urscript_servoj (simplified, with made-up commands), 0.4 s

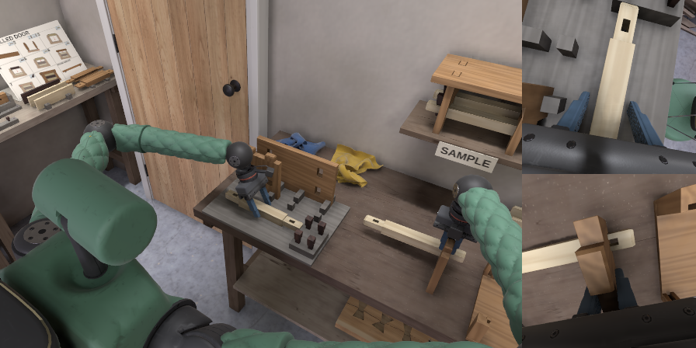R joints -46 115 42 99 105 -80 25, 743 -551 122, 0 -1 -100, -1 -100 1, 20. L joints 85 43 -86 118 93 -67 -17, 662 20 37, 0 -42 -91, -100 1 0, 58. Torso joints 503. Base. Camera -152 -512 989, 64 42 -64, 55 -84 0
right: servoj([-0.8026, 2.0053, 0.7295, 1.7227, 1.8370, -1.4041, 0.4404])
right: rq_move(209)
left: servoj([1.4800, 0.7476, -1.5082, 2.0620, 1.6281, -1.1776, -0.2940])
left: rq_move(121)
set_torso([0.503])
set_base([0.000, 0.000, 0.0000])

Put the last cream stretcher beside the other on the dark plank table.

right: servoj([-0.8012, 2.0037, 0.7315, 1.7213, 1.8414, -1.4058, 0.4376])
right: rq_move(255)
left: servoj([1.4789, 0.7474, -1.5158, 2.0607, 1.6220, -1.1704, -0.2948])
set_torso([0.500])
